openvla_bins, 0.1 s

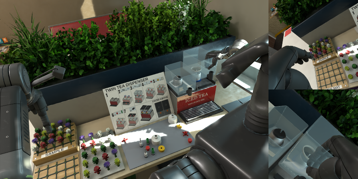R 454 -139 1098, -2 66 75, -50 -65 57, 0, tips 15 39 124, 21 53 125, 4 51 125, -12 49 122, -27 50 109. L -278 91 563, 13 82 56, 51 44 -74, 96, tips 15 12 123, 21 -106 124, 4 -106 125, -13 -107 122, -28 -104 102. Base. Camera 1670, -13 -82 -56

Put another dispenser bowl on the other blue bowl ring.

128 129 128 128 128 128 0 128 128 128 128 128 128 128 128 128 128 128 128 128 128 128 128 128 128 128 128 128 255 128 128 128 128 128 128 128 128 128 128 128 128 128 128 128 128 128 128
